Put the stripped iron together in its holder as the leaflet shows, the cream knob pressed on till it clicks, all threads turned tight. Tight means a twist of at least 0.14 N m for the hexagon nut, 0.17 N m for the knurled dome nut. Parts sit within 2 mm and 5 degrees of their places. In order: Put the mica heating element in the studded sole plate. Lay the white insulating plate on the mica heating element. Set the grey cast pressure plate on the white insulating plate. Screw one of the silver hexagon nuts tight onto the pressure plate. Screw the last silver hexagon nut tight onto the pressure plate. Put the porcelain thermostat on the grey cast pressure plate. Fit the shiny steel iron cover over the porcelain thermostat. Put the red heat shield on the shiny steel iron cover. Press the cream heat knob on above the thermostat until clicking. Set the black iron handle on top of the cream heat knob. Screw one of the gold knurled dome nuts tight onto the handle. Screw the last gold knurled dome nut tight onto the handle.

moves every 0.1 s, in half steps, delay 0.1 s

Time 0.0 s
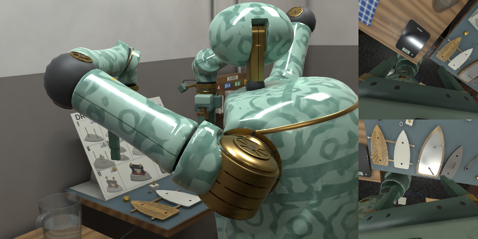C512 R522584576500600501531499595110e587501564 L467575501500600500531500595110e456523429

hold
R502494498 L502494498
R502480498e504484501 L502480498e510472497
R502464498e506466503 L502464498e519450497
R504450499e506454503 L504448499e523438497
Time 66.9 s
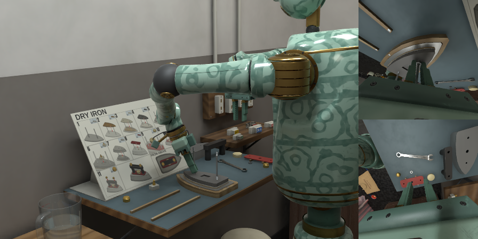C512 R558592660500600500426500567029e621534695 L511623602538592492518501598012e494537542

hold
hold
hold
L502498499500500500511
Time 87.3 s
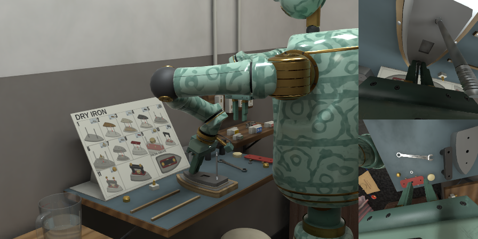C512 R558591660500600500426500567029e621534695 L510623603471592527433501426012e492538535

L501500502500570500500
L500500500500536500500
hold
hold
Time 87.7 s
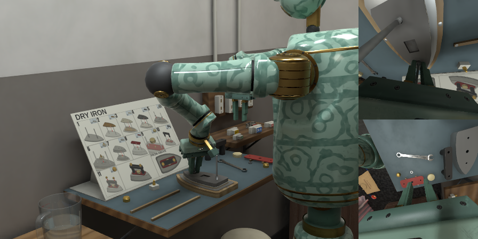C512 R558591660500600500426500567029e621534695 L510623604488592537405501468012e490534528

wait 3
L497502499
hold
hold
L498502501500510500490
L498502501500524500500
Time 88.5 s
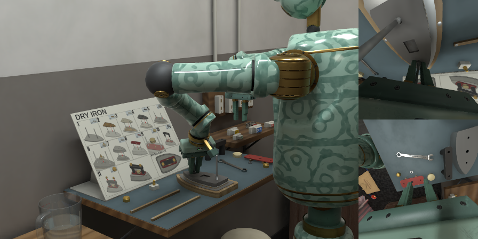C512 R558591660499600500426500567029e621534695 L510623604488592537405501468012e490535528

L498502501501534502500
L500502500501538502500
L500502500501538502500e501476506
L498502501498538501500e500486504
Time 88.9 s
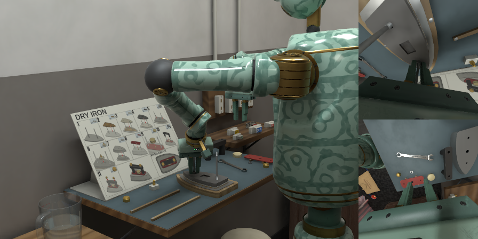C512 R558591660500600500426500567029e621534695 L510623604497592539401501489012e490533527

L500502500498540501500e499500494
L500502500501540502500
L500502500501540502500
L500502500500540500500
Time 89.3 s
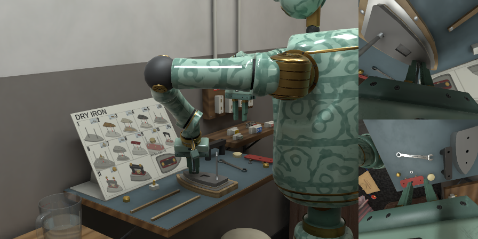C512 R558591660499600500426500567029e621534695 L511623604507592538402501518012e490531527

L500502500500540500500
L500500500500540500500
L500500500501540502500
L500500500501540502500
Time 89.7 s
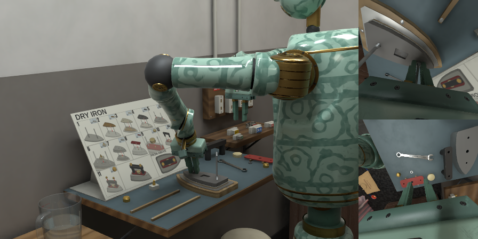C512 R558592660500600500426500567029e621534695 L511624604518592535411501545012e490530527

L500500500501540502500
L500500500500540500500
L500500500500538500500
L500500500502538499500
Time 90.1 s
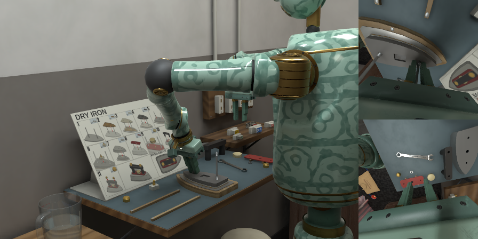C512 R558591660500600500426500567029e621534695 L511624603527592528427501569012e490533528

L500500500503540501500
L500500500501540502500
L502500499501540502500
L500500500500540500500
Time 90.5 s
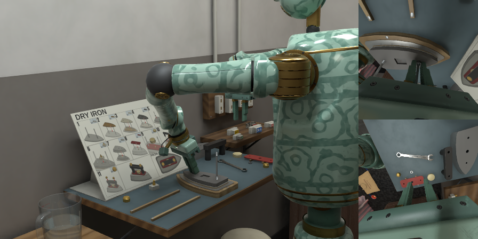C512 R558591660500600500426500567029e621534695 L511624603534592520449501586012e491536531

L500500500500532500500
L500500500501488502500
L500500500501478502500
hold
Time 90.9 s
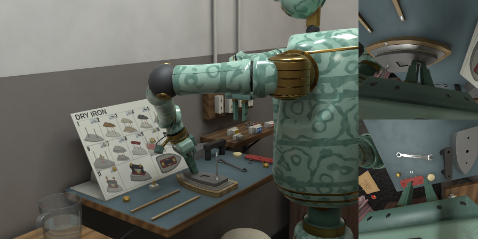C512 R558591660500600500425500567029e621534695 L511624603536592514461501592012e491536533

hold
hold
L502500499500504500500
L502498499500510500500
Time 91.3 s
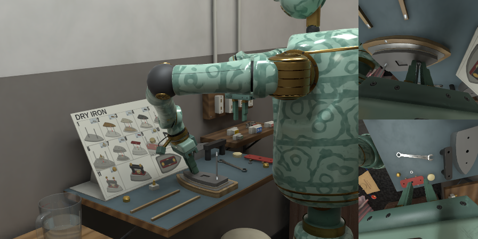C512 R558591660500600500426500567029e621534695 L511624603535592516457500590012e491536532

L502498499500514500500
L502498499500516500500
hold
hold
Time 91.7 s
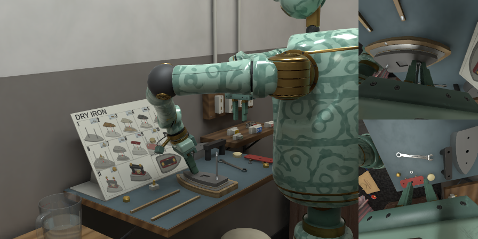C512 R558591660500600500426500567029e621534695 L511624603537592513465501594012e491537533

hold
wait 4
L502498499500502500512
hold
hold
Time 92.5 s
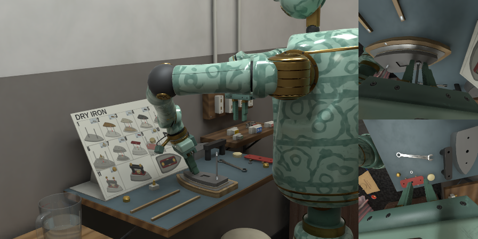C512 R558591660500600500426500567029e621534695 L511624603537592513466501594024e491537534

hold
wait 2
R505518497504500495500 L495478496
R513540495511500491500 L484458488499496503500
R520568491517500485500 L451454471496486509500
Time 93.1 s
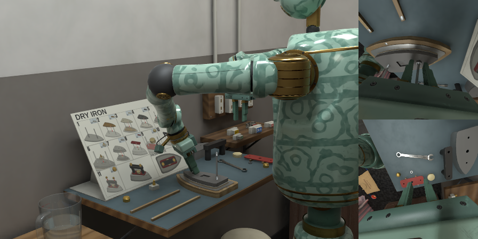C512 R558593660501600501425500567029e621534695 L511622603537592513466501594024e491536533

R525586488521500481500 L422462453493478516500
R529596486525500476500 L403466441492474518500
R529596486526500478500 L403464436489474518500
R525588488523500480500 L408464429488474519500
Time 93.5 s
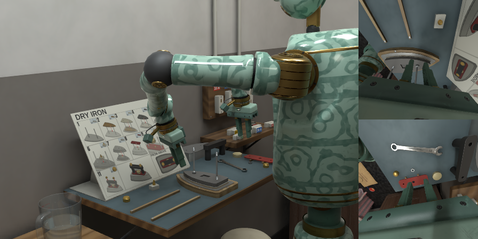C512 R563610657514598515426501567029e611541693 L497614594526596514453500588024e489527524

R523578491520500483500 L415464425488474519500
R515558494513500490500 L423464415487474517500e504472435
R507540496 L429464409486474515500e505486430
R502520499 L439466411486474515500e506490431
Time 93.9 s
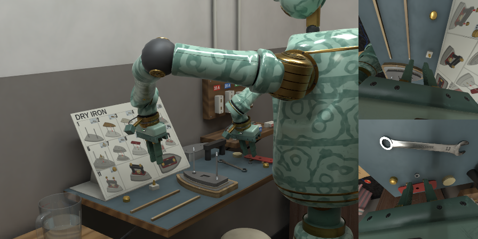C512 R567626656526592529426500567029e600549689 L479606578512599509437500578024e490519511

L448468419487478514500e507496440
R500500500500500500500 L461476437490482510500
L472484456492488507500
L487492478495494503500
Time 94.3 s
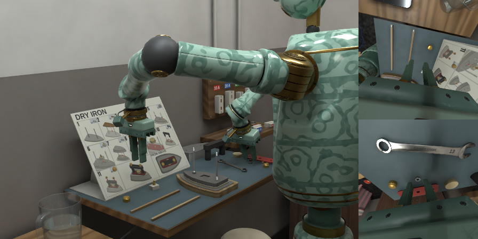C512 R567629655526592529426500567029e600551688 L467600562501600502425500567024e491518498

L496496493
hold
R502498499
hold
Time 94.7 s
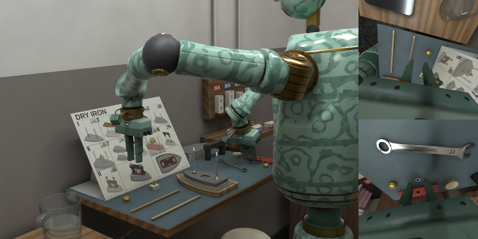C512 R567629655526592529426500567029e599551688 L465599559500600500424500565024e492517497

hold
R502502503500496500500
R505504504500494500500
R504512502500494500500
R503516501
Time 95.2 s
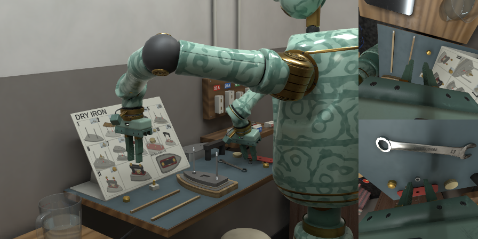C512 R568629656525592529424500565029e600551688 L465599559500600500424500565024e492517497

R500514500
R500508500
R500504500
hold
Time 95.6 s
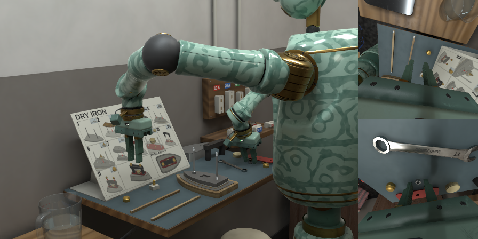C512 R568632656525592530423500564029e600553688 L466599559500600500424500565024e492517497

hold
R502500499500500500481
hold
hold
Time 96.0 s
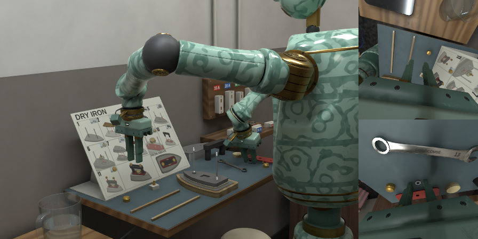C512 R568633656525592530423500564014e600553688 L466599559500600500424500565024e492517497

R500498500
hold
R500500500500500500496
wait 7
R499478498
R495456491500494500500
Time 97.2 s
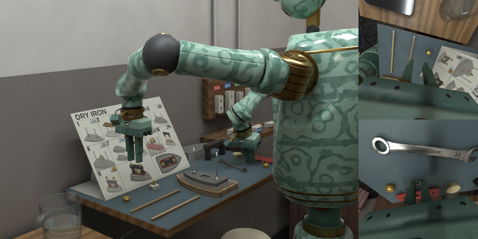C512 R568633656525592530423500564012e600553688 L466599559500600500424500565024e492517497

R482452473500462500500
R467460452500426500500
R457464437500404500500
R454466432500400500500e452508473
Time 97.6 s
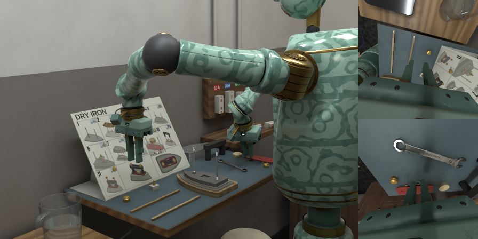C512 R564624651516592535409500542012e595549687 L466599559500600500424500565024e492517497

R452466429501400502500
R453466428499400503500
R454468425498400501500
R453468423498402501500
